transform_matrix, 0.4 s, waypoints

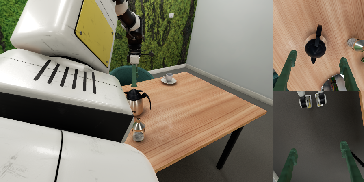R 433 15 1124, 0 0 -100, 0 100 0, 124. L 388 831 984, 0 -1 -100, -35 -94 1, 124. Camera 173 87 1362, 25 83 -50, 96 -29 0
right matrix: -1.000 0.000 0.002 0.433 0.000 1.000 0.000 0.015 -0.002 0.000 -1.000 1.124; gripper: 0.124
left matrix: 0.937 -0.348 0.000 0.388 -0.348 -0.937 -0.008 0.831 0.002 0.007 -1.000 0.984; gripper: 0.124

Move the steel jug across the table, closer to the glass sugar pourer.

right matrix: -1.000 0.000 0.001 0.433 0.000 1.000 0.000 0.015 -0.001 0.000 -1.000 1.124
left matrix: 0.866 -0.500 -0.001 0.383 -0.500 -0.866 0.001 0.845 -0.001 -0.001 -1.000 0.978
